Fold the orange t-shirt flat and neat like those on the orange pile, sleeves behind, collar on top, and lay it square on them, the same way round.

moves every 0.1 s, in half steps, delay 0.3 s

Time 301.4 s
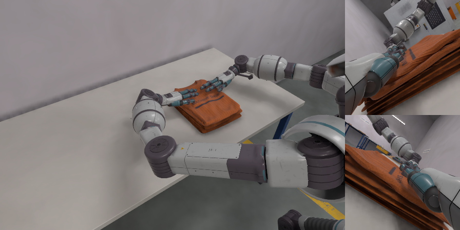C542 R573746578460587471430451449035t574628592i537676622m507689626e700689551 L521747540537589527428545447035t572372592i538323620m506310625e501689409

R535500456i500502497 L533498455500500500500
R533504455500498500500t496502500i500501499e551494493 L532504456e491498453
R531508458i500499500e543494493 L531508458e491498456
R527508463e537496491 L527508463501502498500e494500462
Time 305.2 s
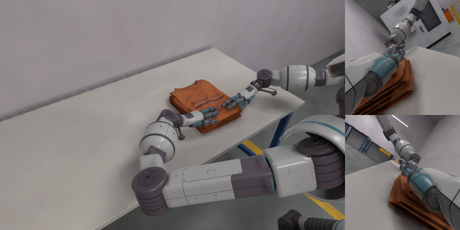C542 R599748544460587471430451449035t573628592i537677620m507689626e738686543 L546750506537589528428546447035t572372592i537323620m506310625e495687373

R500512500 L500512500
R500512500 L500512500
R500512500 L500512500
R500514500 L500512500
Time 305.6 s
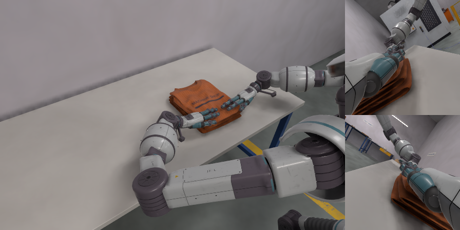C542 R599751544460587471430451449035t573628592i537677620m507689626e737686543 L546752506537589527428546447035t572372592i537323620m506310625e495688373

R500514500 L500512500
R500512500 L500510500
R499512502 L499510502
R499512502 L500512500
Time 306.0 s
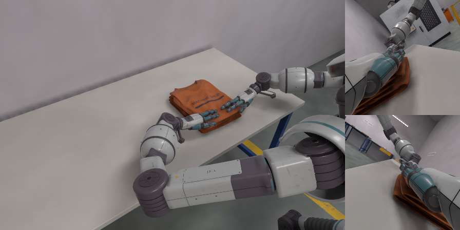C542 R599753544460587471430451449035t573628592i537677620m507689626e737688543 L546755506537589527428546448035t572372592i537323620m506310625e496690373

R500512500 L500512500
R500512500 L500512500
R500514500 L499514502
R500514500i500499501 L500514500
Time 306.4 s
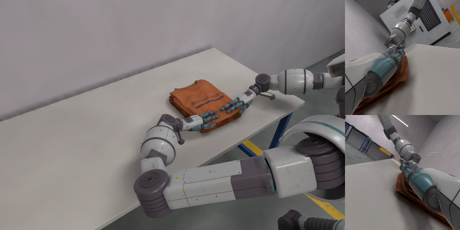C542 R598756544460587471430451449035t573628592i537678619m507689626e736689543 L546756506537589528428546448036t572372592i537322619m506310625e496691374

R500516500m499499501 L500514500i500502501m500501501
R500514500i500497503 L500512500e498498506
R499500502500500500500 L499500502500500500500i500504503m500502502e500498500
R499498502501500498500i500495505m499497504 Li501504505m500502503e500498500
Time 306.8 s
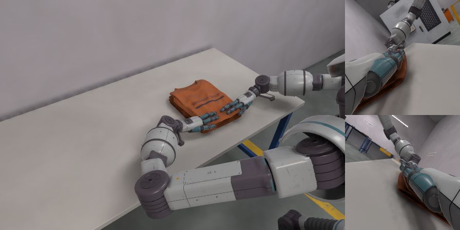C542 R599758544459586471430450449037t573628592i538679617m507691624e736690542 L546759506537589528429547448037t572372592i538321617m506310625e497692374

Rm499497504 Li501504505m500502503
Ri500496504
Rm500497503 Li500504504
Ri499497504 Li500504504m500502502
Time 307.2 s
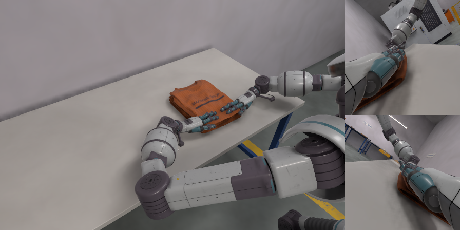C542 R598758544458586470431449449036t573628592i538678618m506690625e736691542 L546759506538588528429547448036t572372592i538322618m506310625e497693374

R500504500i499497504 Li500503504
R500502500501500496500i499497505 L498502499
R500492500502502494500 L498490499496498502500i500503505
R502478501503506492500 L500476500495496504500
R501464503504508493500 L498462499494494506500
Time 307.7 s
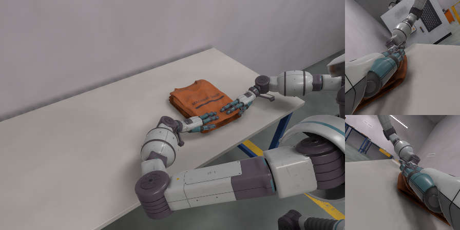C542 R598757544459586470431449449036t573628592i538678619m506690626e736691542 L546758506538588528429547448035t572372592i538322619m506311626e497693374

R502454504504508493500i500499500 L497456498494492506500m500499499
R504448508503510492500i500501498m500501499 L489448498496490507500i500498497
R508446513504512491500i500502497m500502498 L488448497495490504500i500497496
R510444517504512491500i500502497e521452505 L480444494495488504500e485452483
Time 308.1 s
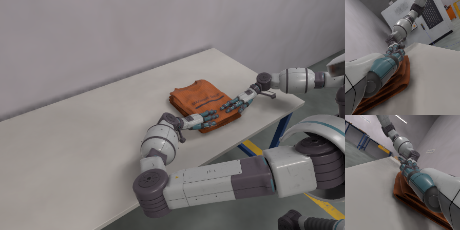C542 R599753544461588473427453451033t573628592i537675623m506688628e738688543 L546753506535590527430544444033t572372592i538325623m506312627e496689373

R513442523504512491500e521450505 L476442493494488506500
R518440531504512491500i500501499e523454501 L468440493493488507500
R523442535504512491500e526458498 L462442491494488506500
R525446541504512491500e523458498 L455444489494486506500
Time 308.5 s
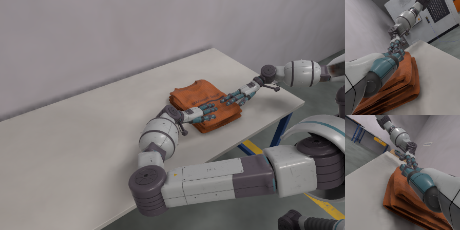C542 R600742547465591479420459456035t573628592i537676620m506689626e742679543 L542742505530592526433539437035t572372592i538323620m506311626e493681369

R528444548504514491500 L446442487494486506500
R532446553504514491500 L441444487494486506500
R536450558504514491500 L437448486494488506500
R540452563506512492500 L432452483493488507500
